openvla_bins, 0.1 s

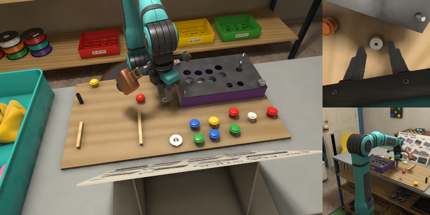R 12 -47 776, 6 65 75, 61 57 -54, 37. Camera 610, -6 -66 -75

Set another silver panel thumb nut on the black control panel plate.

128 131 132 128 128 128 87
